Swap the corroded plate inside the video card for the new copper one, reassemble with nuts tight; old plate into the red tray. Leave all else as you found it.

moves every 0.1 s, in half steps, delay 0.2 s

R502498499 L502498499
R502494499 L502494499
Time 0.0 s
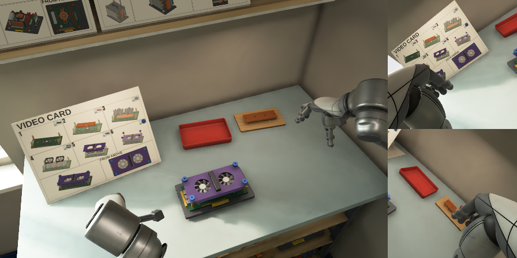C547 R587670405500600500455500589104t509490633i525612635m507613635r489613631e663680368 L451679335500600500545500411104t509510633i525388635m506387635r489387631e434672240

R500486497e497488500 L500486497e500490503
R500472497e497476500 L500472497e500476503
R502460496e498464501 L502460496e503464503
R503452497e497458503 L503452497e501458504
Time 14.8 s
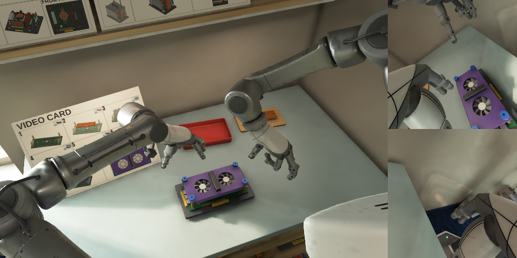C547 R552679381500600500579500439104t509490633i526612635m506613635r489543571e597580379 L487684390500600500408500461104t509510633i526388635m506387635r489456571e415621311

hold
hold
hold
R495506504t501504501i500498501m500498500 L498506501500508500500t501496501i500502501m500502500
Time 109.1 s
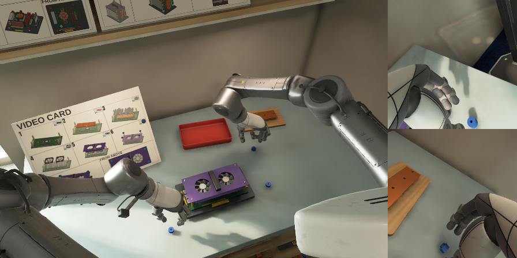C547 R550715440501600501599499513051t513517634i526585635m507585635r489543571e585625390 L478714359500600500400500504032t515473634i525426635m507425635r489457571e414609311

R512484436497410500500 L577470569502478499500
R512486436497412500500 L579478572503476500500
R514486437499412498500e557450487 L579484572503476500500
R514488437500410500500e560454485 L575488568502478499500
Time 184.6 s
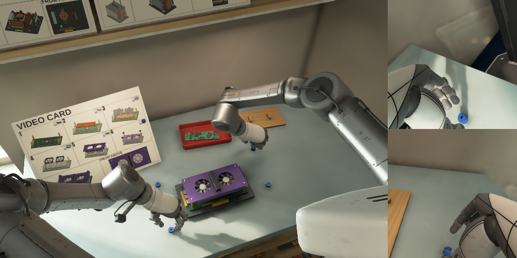C547 R552719438508593535597500477025t514522634i517579635m506547580r489543571e580624389 L475720355500600500400500506032t515474634i526425636m506425636r489456571e412612309

R505498493507504497500t500499500i499499500r500500499
R503498495507504497500t500499500i500499500r500499500
R503498495506504498500t500499501i500502501r500499500
Ri500501500
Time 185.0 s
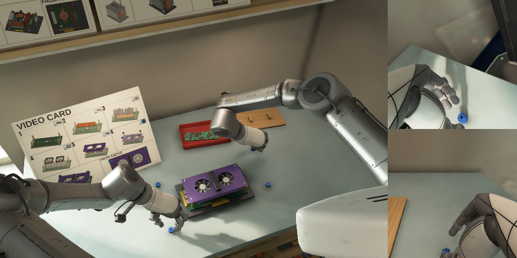C547 R552719437512590542596500473017t515527633i517574635m507547580r489544571e579624388 L475720355500600500400500506032t515474634i526425636m506425636r489456571e412612309

hold
hold
R503512497500498500500
R502524499
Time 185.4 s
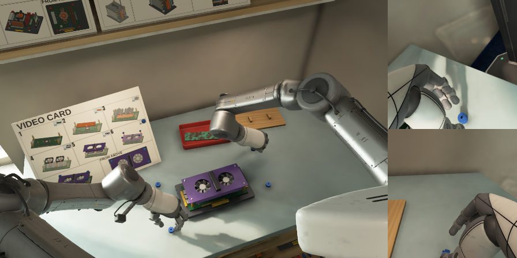C547 R553718437514588545596499471019t514526634i517576635m507547580r489543571e578624388 L475720355500600500400500506032t515474634i526425636m506425636r489456571e412612309

R502526499501498502500
R504522499
R504520499
R503518497t500502500i499499500
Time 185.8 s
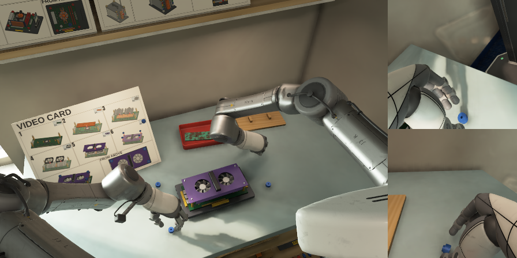C547 R552723437513588545596500472019t514526634i517576635m507547580r489543571e577627388 L475720355500600500400500506032t515474634i526425636m506425636r489456571e412612309

R503514497t501506500i499496500
R502508499i500495500
Rt501505500i500495500
Rt501505500i500495500
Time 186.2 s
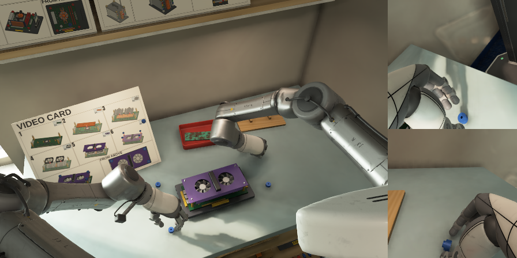C547 R552727437513588545596500472015t515529634i516574636m507547580r489543571e577630388 L475720355500600500400500506032t515474634i526425636m506425636r489456571e412612309

Rt501505500i500495500
Rt501505500i500495500
Rt501506500i501494500
Rt501506500i501494500
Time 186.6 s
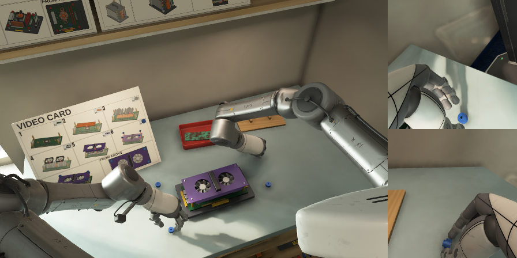C547 R552727437513588545596500472008t516533635i517568636m507547580r489543571e576631388 L475720355500600500400500506032t515474634i526425636m506425636r489456571e412612309

Rt500502499i500498499
Rt501506498i501495498m500500499r500501499
Rt501509497i501493497m500500496r500500497
Rt501509497r500500497
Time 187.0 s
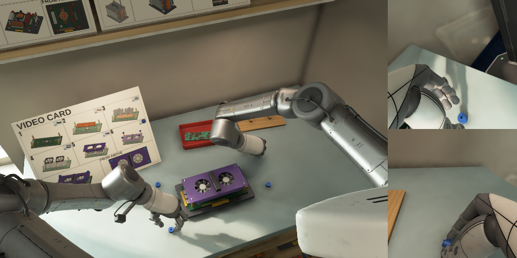C547 R552727437513588545596500472005t516535635i517564636m507547580r489543571e577631388 L475720355500600500400500506032t515474634i526425636m506425636r489456571e412612309

R503500497t501509498m500500497r500500497
R503488497t501508498m500500497r500500497
R503472497t501508498m500500497r500500497
R503462497497498500500t501506499i501495499m500500497r500500497
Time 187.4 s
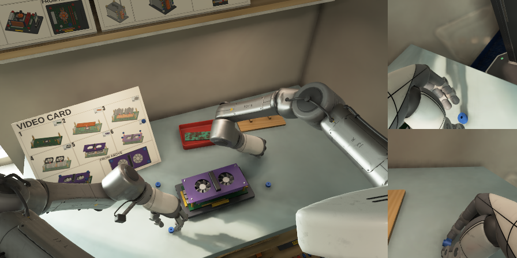C547 R552727437513588545596500472003t516536634i517564635m507547576r489543567e577631388 L475720355500600500400500506032t515474634i526425636m506425636r489456571e412612309

R503462497496496501500t500505499i500496499m500500498r500501498 L503498497
R506466498485486504500
R509474498471476505500r500501501
R510484500464470506500m500500501
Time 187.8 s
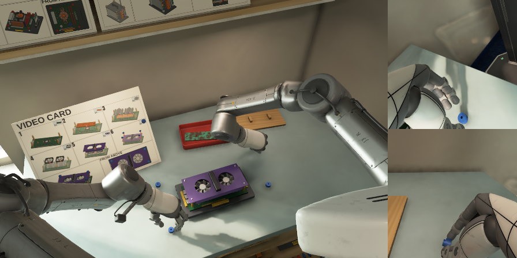C547 R552720437511590543597500475004t516536635i517565636m507547573r489544564e579625388 L475720355500600500400500506032t515474634i526425636m506425636r489456571e412612309

R509494498463468505500
R509496498460466502500
R507496497460466499500
R506498498462466497500
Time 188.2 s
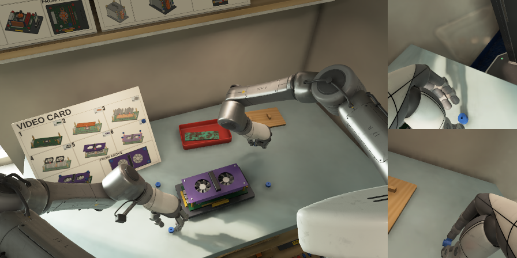C547 R553718436501598518600499499004t516536635i517565636m507547573r489545565e586620390 L475720355500600500400500506032t515474634i526425636m506425636r489456571e412612309

R504498499461464496500
R503498497460466492500
R503500495463466489500
R502502496464464488500
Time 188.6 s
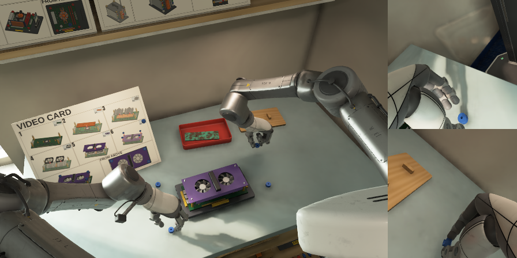C547 R554717434503599487597500525004t516536635i517565636m507547573r489545565e588622390 L475720355500600500400500506032t515474634i526425636m506425636r489456571e412612309

R502500496465464485500
R501500494466466481500
R501502494468466477500t501506498i501494498
R499502493470464476500m500500499
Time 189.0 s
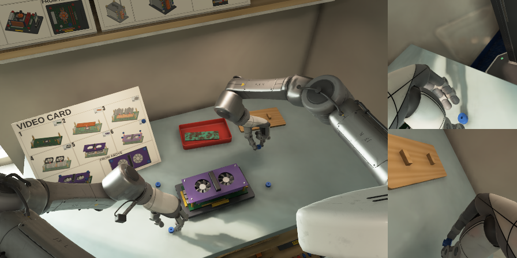C547 R555717433521591463587500550004t516536635i517565636m507547573r489545565e582627389 L475720355500600500400500506032t515474634i526425636m506425636r489456571e412612309

R501504492470464476500t501507498i501493498r500500499
R501510492474468475500t501508498i501493498m500500498r500501498
R501516492478472476500t501508498m500501498
R501522492487480484500t501508498m500501498r500501498
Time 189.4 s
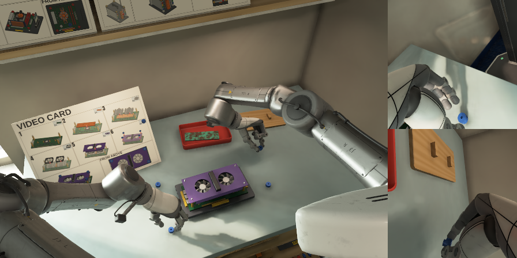C547 R556718431548574452571500571004t516536634i517564635m507547573r489545565e570635385 L475720355500600500400500506032t515474634i526425636m506425636r489456571e412612309

R502524493495490494500t501505499i501495499m500500499r500500499
R505524496499496498500m500499500r500499500
R506520498m500499501r500499502
R505520496i500495499m500500502
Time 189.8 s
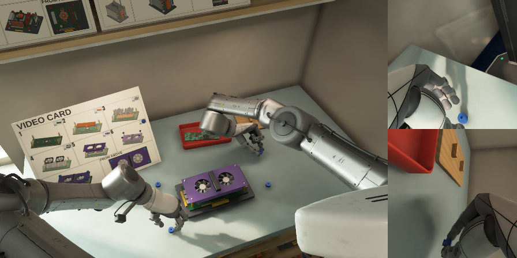C547 R556722430560564453562501579004t516536634i517565636m507548571r489546562e563643381 L475720355500600500400500506032t515474634i526425636m506425636r489456571e412612309

R502518496t500504499i500497499m500500501
R502512496t500501500i500499500r500500499
R505504496t500499500i501500500m500500499
R505500496500500500500
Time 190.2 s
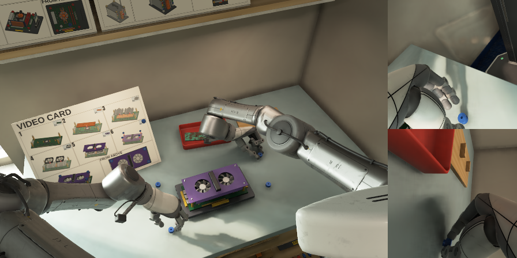C547 R556727431560564453561500579004t516536635i517565636m507548572r489545564e561649379 L475720355500600500400500506032t515474634i526425636m506425636r489456571e412612309

R505498496t500499500i500501500
Rt500499500
Rt499497500i499504500
Rt499494499i499506499m500500502r500500502
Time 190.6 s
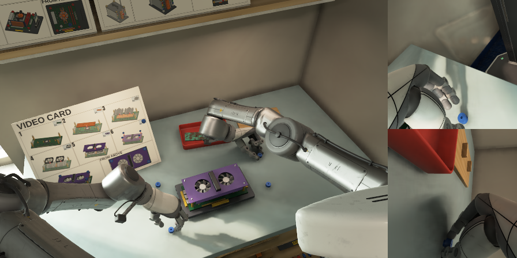C547 R556728431560564453561500579006t516534635i518566636m507548571r489545563e560650378 L475720355500600500400500506032t515474634i526425636m506425636r489456571e412612309

Rt499493499i499508499m500498504r500499505
Rm500498504r500499506
Rm500499504r500499505
Rr500500503
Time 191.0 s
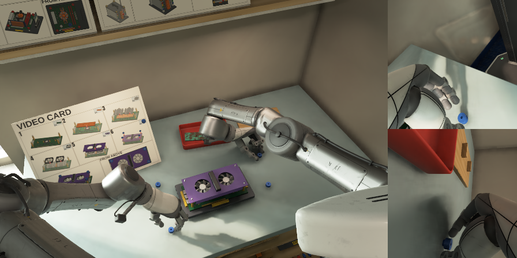C547 R556728431561564453561500579015t515528634i517573635m507546574r489544567e560650378 L475720355500600500400500506032t515474634i526425636m506425636r489456571e412612309

Rm500500502r500500502
Rm500500502
R505496493
Rm500501502
hold
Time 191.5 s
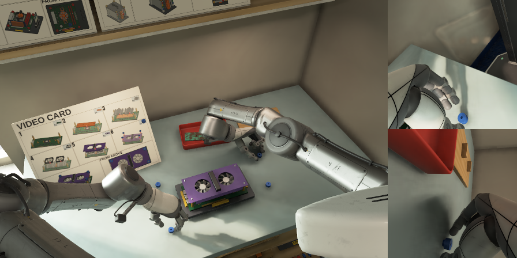C547 R556727431560564453561500579018t515526634i516575635m507546578r489544571e560650378 L475720355500600500400500506032t515474634i526425636m506425636r489456571e412612309

hold
R505482496
R505466496
R505458496501500502500
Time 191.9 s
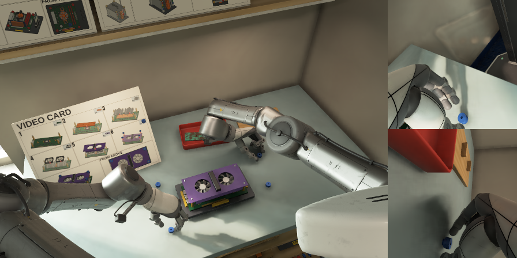C547 R556727430561564453561500579018t515526634i516575635m507546580r489544571e561649378 L475720355500600500400500506032t515474634i526425636m506425636r489456571e412612309

R505458496505500506500
R507460497518500522500
R512466496530500537500
R512468493539502551500e604386529
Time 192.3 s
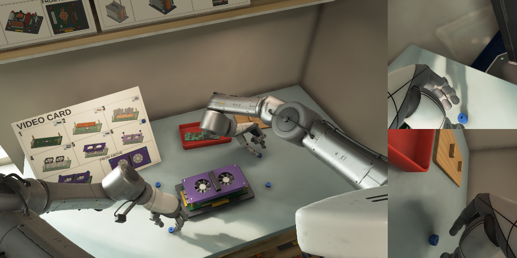C547 R556720430559566454561500579018t515526634i516575635m507546580r489544571e565639383 L475720355500600500400500506032t515474634i526425636m506425636r489456571e412612309

R514470491547502565500e616388519
R512474490549502566500e617410508
R510480490541502557500
R507488492527500540500
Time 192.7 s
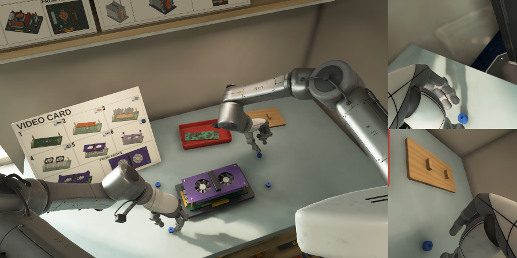C547 R557715430530593478561499579018t515526634i516575635m507546580r489544571e588613389 L475720355500600500400500506032t515474634i526425636m506425636r489456571e412612309

R502494496512500518500
R500498497
hold
hold
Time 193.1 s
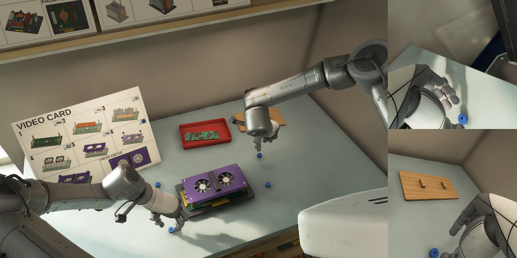C547 R557712430500600500561500579018t515526634i516575635m507546580r489544571e602603389 L475719355500600500400500506032t515474634i526425636m506425636r489456571e412612309

hold
hold
hold
R500500500
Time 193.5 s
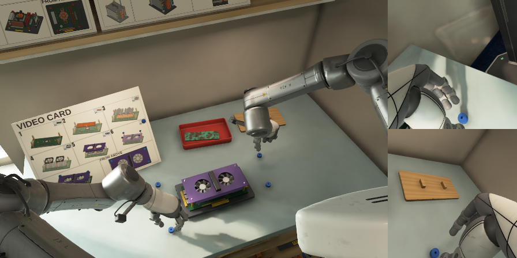C547 R557712430500600500561500579018t515526634i516575635m507546580r489544571e602603389 L475720355500600500400500506032t515474634i526425636m506425636r489456571e412612309

hold
R502498499
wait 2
Rt499497501i500504501m499500504
Rt498487502i500514502m499502519
